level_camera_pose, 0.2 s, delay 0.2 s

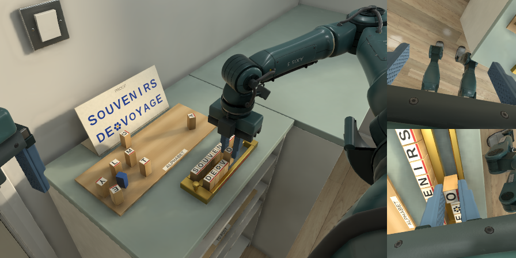R 102 489 485, 1 100 0, 80 -1 -61, 19. L -200 275 158, 0 100 0, 39 0 92, 110. Base. Camera 558, 2 66 75, 100 -3 0
R525622371501600500580499439019 L450569289500600500539500592110 B500500500

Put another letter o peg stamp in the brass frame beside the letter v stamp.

R525628370501600500580499439015
